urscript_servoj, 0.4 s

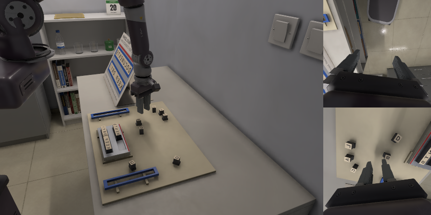R joints 57 52 32 87 -2 10 -99, 255 -497 892, -1 1 -100, -69 72 1, 28. L joints -35 20 42 93 0 24 35, 350 -17 1031, 0 0 -100, 0 100 0, 94. Torso joints 873. Base. Camera -559 -495 1381, 86 -8 -51, -9 -100 2
servoj([1.0025, 0.9021, 0.5564, 1.5201, -0.0404, 0.1719, -1.7289]) # right
rq_move(179) # right
servoj([-0.6128, 0.3512, 0.7416, 1.6276, -0.0003, 0.4212, 0.6130]) # left
rq_move(0) # left
set_torso([0.873])
set_base([0.000, 0.000, 0.0000])

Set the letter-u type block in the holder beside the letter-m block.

servoj([0.9311, 1.0673, 0.4142, 1.2767, -0.0126, 0.3839, -2.3726]) # right
servoj([-0.6126, 0.3505, 0.7419, 1.6285, 0.0007, 0.4214, 0.6120]) # left
set_base([0.000, 0.000, -0.0001])
